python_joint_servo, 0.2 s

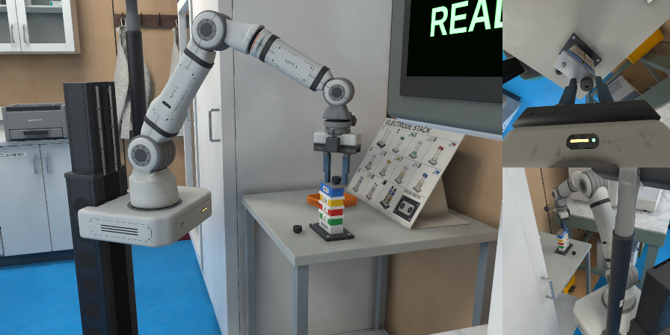R joints 0 27 94 0 59 100, 612 0 158, -1 0 -100, 99 -17 -1, 36. Torso joints 484. Base. Camera 776 -1106 430, -33 92 -21, 94 34 -2
arm.servo_j([-0.001, 0.477, 1.641, -0.003, 1.030, 1.744])
arm.gripper.move(0.036)
torso.move(0.484)
base.move(0.000, 0.000, 0.000)

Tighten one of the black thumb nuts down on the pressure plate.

arm.servo_j([-0.001, 0.436, 1.646, -0.003, 1.065, 1.650])
arm.gripper.move(0.042)
